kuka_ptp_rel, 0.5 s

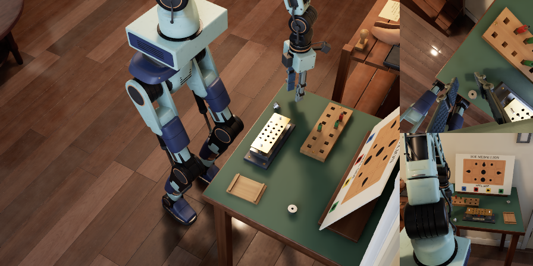R joints -25 35 -7 124 11 21 -52, 402 124 42, 1 0 -100, 88 -48 1, 44. Torso joints 397. Base. Camera 919 -888 1163, -45 47 -76, 77 63 -6

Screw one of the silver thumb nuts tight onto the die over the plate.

PTP_REL {A1 3.82, A2 -1.76, A3 0.85, A4 4.56, A5 -0.40, A6 -2.93, A7 -3.03}
